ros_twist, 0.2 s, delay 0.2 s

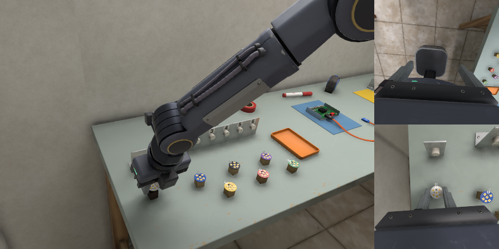R 523 -501 34, 3 -34 -94, -100 -8 0, 29. L 374 -52 279, 0 0 -100, 0 -100 0, 110. Camera 693 -83 512, -42 -72 -56, -89 45 8

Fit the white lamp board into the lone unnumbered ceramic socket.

right_twist: {linear: {x: -0.001, y: -0.086, z: 0.000}, angular: {x: 0.00, y: 0.01, z: -0.16}}
right_gripper: {position: 0.023}
left_twist: {linear: {x: 0.000, y: 0.000, z: 0.000}, angular: {x: 0.00, y: 0.00, z: 0.00}}
left_gripper: {position: 0.110}
